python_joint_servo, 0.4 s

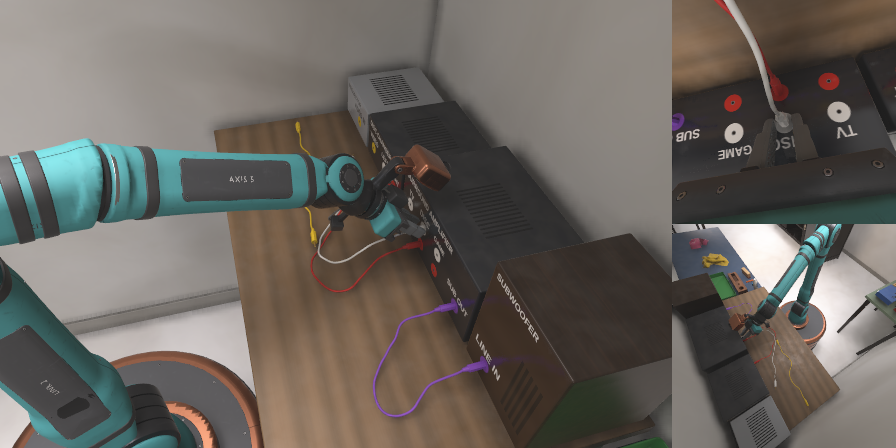R joints -34 -10 126 -40 23 52, 596 294 876, 71 18 -68, -24 97 0, 21. Camera 435 -369 1580, 1 69 -72, 100 -2 0
arm.servo_j([-0.595, -0.174, 2.207, -0.703, 0.403, 0.904])
arm.gripper.move(0.021)

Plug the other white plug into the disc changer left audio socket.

arm.servo_j([-0.622, -0.216, 2.184, -0.579, 0.451, 0.765])
